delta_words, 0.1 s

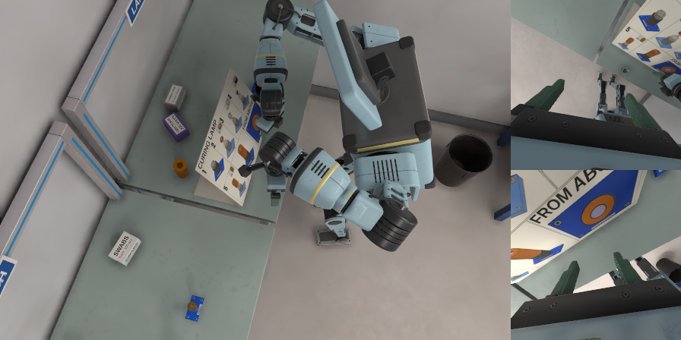R 52 1414 784, 1 100 0, 57 0 82, 64. L 51 1122 451, 0 100 0, -1 0 100, 110. Base. Camera 1521, 0 92 40, 100 0 0

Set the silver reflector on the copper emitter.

R right 6 down 8 near 55 cw 3 L up 1 tipaway 0 B500500500
